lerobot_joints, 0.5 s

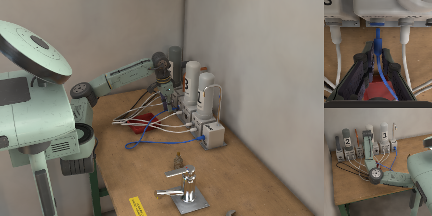R joints -79 96 72 86 -94 -98 -8, 712 326 63, 18 0 -98, -1 -100 0, 13. Torso joints 582. Base. Camera 114 -1052 949, 33 80 -51, 93 -38 1
{"j1.pos": -79.2, "j2.pos": 96.4, "j3.pos": 72.4, "j4.pos": 86.1, "j5.pos": -94.1, "j6.pos": -97.8, "j7.pos": -7.9, "grip.pos": 11, "t1.pos": 582.1, "forward.pos": 0.0, "left.pos": 0.0, "turn_left.pos": 0.0}

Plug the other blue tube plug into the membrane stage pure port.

{"j1.pos": -76.3, "j2.pos": 96.4, "j3.pos": 72.6, "j4.pos": 82.7, "j5.pos": -92.9, "j6.pos": -97.0, "j7.pos": -6.7, "grip.pos": 0, "t1.pos": 582.1, "forward.pos": -0.1, "left.pos": 0.0, "turn_left.pos": 0.0}
